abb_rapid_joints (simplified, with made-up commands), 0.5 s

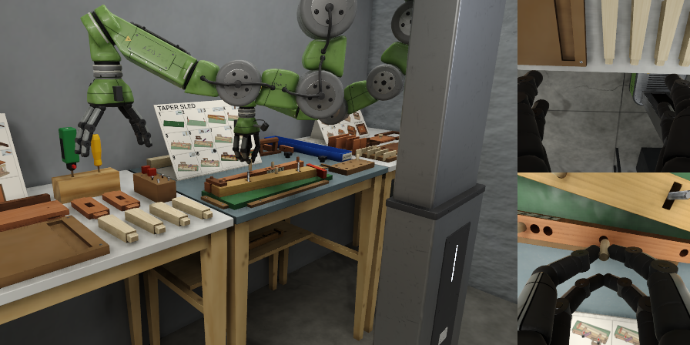R joints -21 21 28 58 129 136 49, 560 -9 95, 0 0 -100, -18 98 0, 5, tips 18 -10 147, 18 11 146, -18 5 145, -18 -6 145. L joints 45 3 83 32 73 -162 117, 411 529 243, 0 0 -100, 0 -100 0, 126, tips 18 74 147, 18 -74 147, -18 -74 147, -18 74 147. Torso joints 808. Base. Camera -467 908 436, 70 -66 -27, -69 -73 1
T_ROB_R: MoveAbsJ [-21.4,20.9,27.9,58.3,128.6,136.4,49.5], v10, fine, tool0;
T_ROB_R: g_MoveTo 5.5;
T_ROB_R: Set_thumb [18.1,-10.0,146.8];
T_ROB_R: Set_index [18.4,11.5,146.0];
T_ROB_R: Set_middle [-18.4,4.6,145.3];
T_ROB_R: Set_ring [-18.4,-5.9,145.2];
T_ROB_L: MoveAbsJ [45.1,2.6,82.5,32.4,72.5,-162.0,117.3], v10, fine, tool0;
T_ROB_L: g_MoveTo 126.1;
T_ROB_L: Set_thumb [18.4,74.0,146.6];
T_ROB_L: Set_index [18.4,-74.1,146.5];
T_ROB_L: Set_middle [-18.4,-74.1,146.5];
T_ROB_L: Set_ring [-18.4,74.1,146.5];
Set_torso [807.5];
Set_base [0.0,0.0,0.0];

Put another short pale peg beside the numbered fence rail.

T_ROB_R: MoveAbsJ [-21.9,21.2,25.8,58.4,129.8,133.2,51.9], v30, fine, tool0;
T_ROB_R: g_MoveTo 0.0;
T_ROB_R: Set_thumb [18.1,5.1,139.8];
T_ROB_R: Set_index [19.4,-10.9,134.5];
T_ROB_R: Set_middle [-18.4,-14.0,135.4];
T_ROB_R: Set_ring [-18.4,12.8,135.3];
Set_base [0.0,-0.1,0.0];
